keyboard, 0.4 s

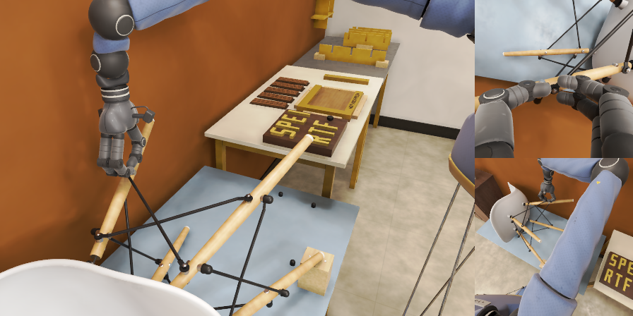R -266 493 763, 3 99 -12, -27 -11 -96, 8, tips 0 -16 158, 15 15 160, -15 15 160. Base. Camera 889, 0 51 86, 100 0 0

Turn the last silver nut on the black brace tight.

> a2 r1 w3 i2 q30 l3 x1
